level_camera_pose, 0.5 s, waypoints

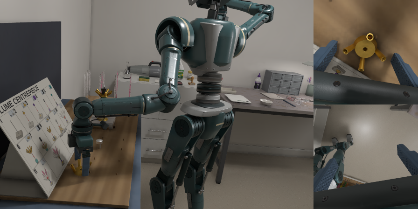R 416 46 1849, 0 100 0, 74 0 67, 110. L -210 504 831, 0 100 1, 48 0 -88, 100. Base. Camera 548, 3 30 95, 99 -11 0
R604512712500600500574500567110 L447626458500600501548500412100 B500500500

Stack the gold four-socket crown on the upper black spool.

R604511712 L448626458500600500548500412056
